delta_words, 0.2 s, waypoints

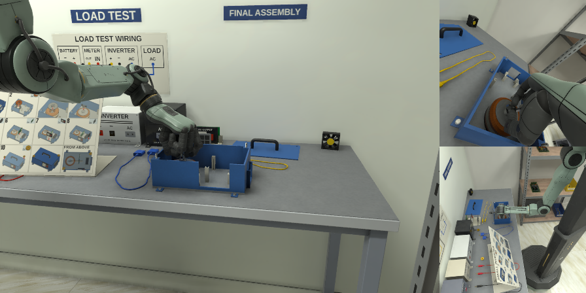R -109 318 888, 6 100 -5, 94 -7 -34, 3, tips 22 40 128, 25 70 130, 8 54 76, -14 52 67. Base. Camera 381, 0 30 95, 100 0 0

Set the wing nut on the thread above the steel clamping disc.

R down 1 tipaway 0 close 3t502505498i500494497m500500500r500500500 B500500500
